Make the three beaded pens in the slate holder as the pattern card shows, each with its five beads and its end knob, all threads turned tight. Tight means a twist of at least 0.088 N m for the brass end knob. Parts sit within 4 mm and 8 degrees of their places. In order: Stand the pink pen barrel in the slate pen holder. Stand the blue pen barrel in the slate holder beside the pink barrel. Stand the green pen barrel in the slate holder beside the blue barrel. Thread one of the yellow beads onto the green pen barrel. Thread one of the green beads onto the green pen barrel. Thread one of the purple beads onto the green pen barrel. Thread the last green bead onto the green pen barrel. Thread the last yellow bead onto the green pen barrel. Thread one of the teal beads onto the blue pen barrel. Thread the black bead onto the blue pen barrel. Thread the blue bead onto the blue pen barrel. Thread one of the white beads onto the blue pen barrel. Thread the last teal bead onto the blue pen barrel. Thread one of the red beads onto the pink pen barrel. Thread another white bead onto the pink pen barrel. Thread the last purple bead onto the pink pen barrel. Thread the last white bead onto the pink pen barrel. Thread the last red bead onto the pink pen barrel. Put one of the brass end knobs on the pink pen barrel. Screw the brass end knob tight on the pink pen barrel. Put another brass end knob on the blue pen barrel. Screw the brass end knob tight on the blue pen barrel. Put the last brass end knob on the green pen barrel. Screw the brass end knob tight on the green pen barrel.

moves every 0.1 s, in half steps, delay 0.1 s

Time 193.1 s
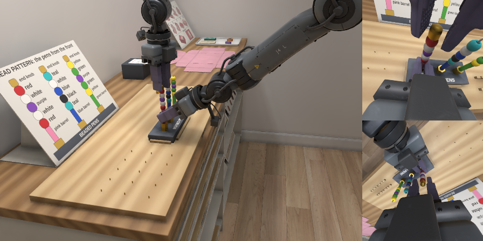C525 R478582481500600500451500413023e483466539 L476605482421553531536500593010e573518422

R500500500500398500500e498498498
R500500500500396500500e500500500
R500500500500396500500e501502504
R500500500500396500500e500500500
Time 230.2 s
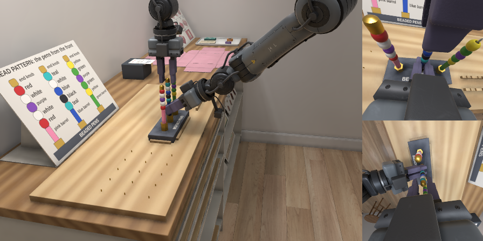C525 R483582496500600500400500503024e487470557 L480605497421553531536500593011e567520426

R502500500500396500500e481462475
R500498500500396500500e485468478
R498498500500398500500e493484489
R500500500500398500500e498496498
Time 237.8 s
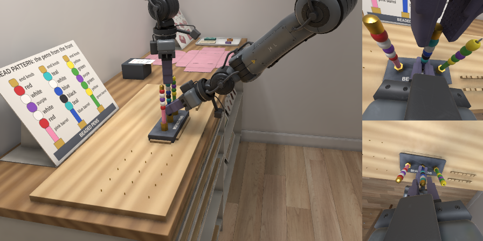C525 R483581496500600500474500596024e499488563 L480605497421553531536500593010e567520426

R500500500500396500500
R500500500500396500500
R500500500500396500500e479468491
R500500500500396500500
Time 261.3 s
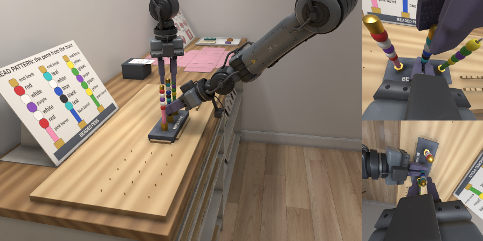C525 R482582496499600500407500464024e490475559 L480605497421553531536500593010e567520426

R502500500500398500500e480464481
R500498500500398500500
R500498500500396500500
R500500500500396500500
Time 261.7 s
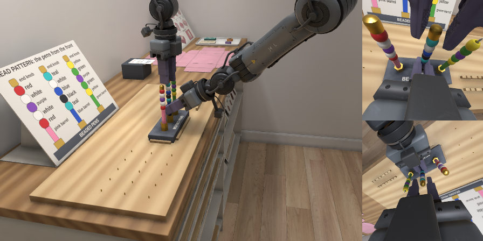C525 R483582496500600500461500408024e486467555 L480605497421553531536500593010e567520426

R500500500500396498500e492482487
R500500500500396500500e495488491
R500500500500398500500e497492496
R498500500500398500500e500502500
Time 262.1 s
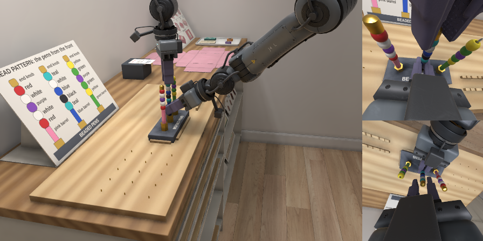C525 R483582496500600500539500408024e484464553 L480605497421553531536500593010e567520426

R500500500500396500500e503506506
R502500500500396500500e498494498
R500500500500396500500e498496498
R498500500500396500500e502504502
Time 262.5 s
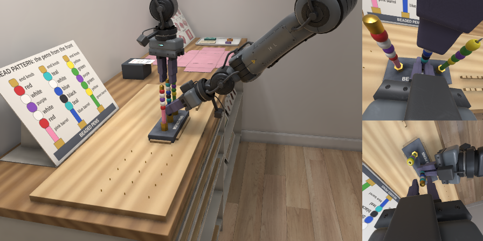C525 R483582496500600500594500465024e484464553 L480605497421553531536500593010e567520426

R500500500500396500500e502504502
R500500500500396500500e500498502
R500500500500398500500e498498498
R500500500500398500500e497492494
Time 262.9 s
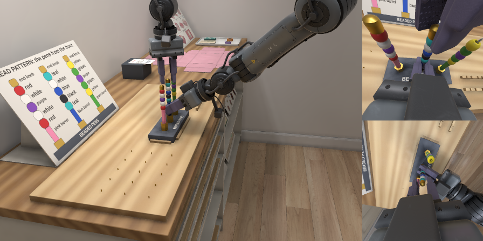C525 R483582496500600500591500542024e484464553 L480605497421553531536500593010e567520426

R500500500500428500500
R500500500500470500500
hold
R500500500500500500476
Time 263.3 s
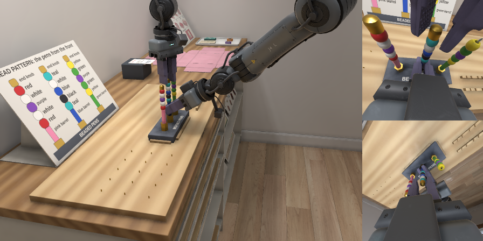C525 R483582496500600500572500570024e484463551 L480605497421553531536500593010e567520426

hold
hold
hold
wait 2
R500500500500502500500
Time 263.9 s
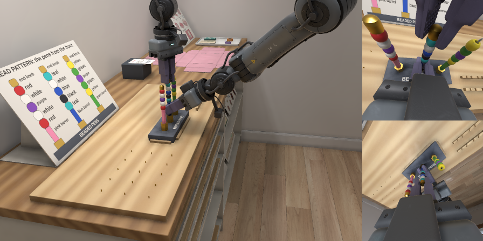C525 R483582496500600500572500570012e484463551 L480605497421553531536500593010e567520426

R500500500500532500500
R500500500500572500500
R500500500500594500500
R500500500500600500500
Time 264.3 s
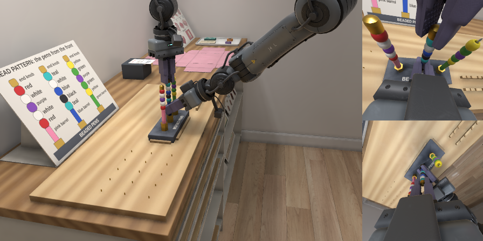C525 R483582496500600500592500539012e486467555 L480605497421553531536500593010e567520426

R500500500500602500500
R502500500500602500500
R502500500500600500500
R500500500500600500500
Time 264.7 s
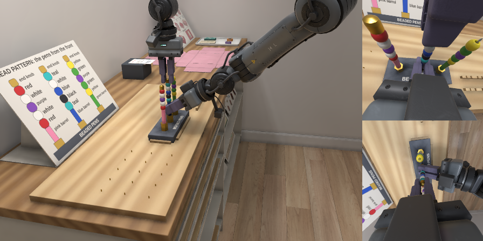C525 R483582496500600500593500463012e490475559 L480605497421552531536500593010e567520426

R500500500500602500500
R500500500500600500500
R500500500500600500500
R500500500500602500500
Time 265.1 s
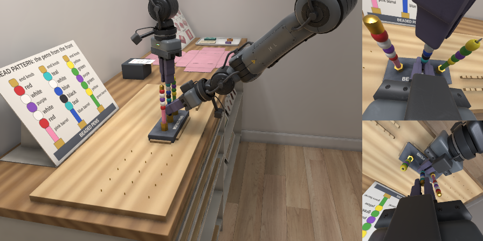C525 R483582496500600500540500408012e495483562 L480605497421553531536500593010e567520426

R502500500500602500500
R502500500500600500500
R500500500500600500500e518522504
R500500500500602500500e504506501
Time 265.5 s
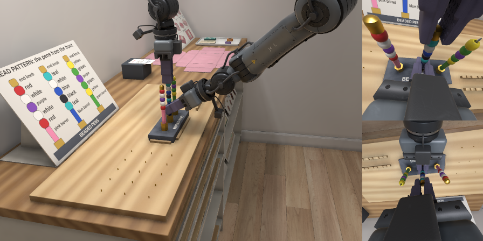C525 R483582496500600500464500407012e499489563 L480605497421552531536500593010e567520426

R500500500500602500500e498500500
R500500500500600500500e498498500
R500500500500602500500e502502500
R500500500500602500500e500502498
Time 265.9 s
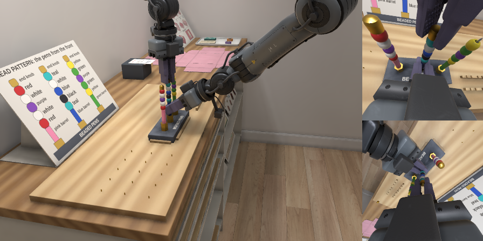C525 R483582496500600500409500459012e499489564 L480605497421553531537500593010e567520426

R500500500500602500500e496496498
R500500500500602500500e500500498
R500500500500602500500e502502498
R500500500500602500500e502504500
